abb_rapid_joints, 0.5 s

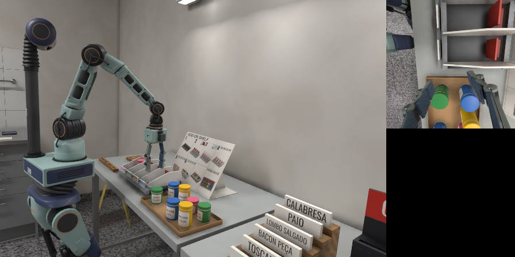R joints 73 18 32 120 -13 46 -125, 316 -281 1012, 0 0 -100, 100 5 0, 74. Torso joints 406. Base. Camera -477 -1231 1382, 74 66 -14, 67 -74 5
MoveAbsJ [72.9,18.4,32.3,119.6,-13.3,45.6,-125.3], vmax, fine, tool0;
g_MoveTo 73.9;
Set_torso [406.4];
Set_base [0.0,0.0,0.0];

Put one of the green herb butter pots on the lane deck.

MoveAbsJ [81.4,24.2,29.0,112.0,-15.6,47.7,-141.0], vmax, fine, tool0;
Set_base [0.0,-0.3,0.0];
